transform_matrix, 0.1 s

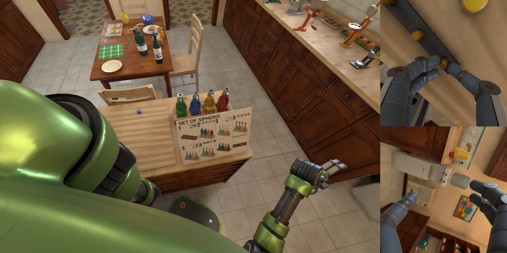R 513 -438 249, 64 -73 -24, 42 7 91, 80, tips 0 -49 145, 12 47 146, -12 48 146. L 154 564 46, -11 1 -99, 99 -13 -11, 11, tips 0 15 145, 12 -14 146, -12 -14 146. Base. Camera 93 32 885, 47 24 -85, 45 -89 0
right matrix: 0.645 0.418 0.640 0.513 0.679 0.071 -0.731 -0.438 -0.351 0.906 -0.238 0.249; gripper: 0.080; thumb: 0.000 -0.049 0.145; index: 0.012 0.047 0.146; middle: -0.012 0.048 0.146
left matrix: 0.128 0.986 -0.110 0.154 0.992 -0.127 0.014 0.564 0.000 -0.111 -0.994 0.046; gripper: 0.011; thumb: 0.000 0.015 0.145; index: 0.012 -0.014 0.146; middle: -0.012 -0.014 0.146
base: 0.000 0.000 0.000

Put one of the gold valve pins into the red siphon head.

right matrix: 0.645 0.418 0.640 0.513 0.679 0.070 -0.730 -0.438 -0.350 0.906 -0.239 0.249; thumb: 0.000 -0.050 0.145; index: 0.012 0.048 0.146; middle: -0.012 0.049 0.146
left gripper: 0.004; thumb: 0.000 0.011 0.145; index: 0.012 -0.010 0.146; middle: -0.012 -0.010 0.146
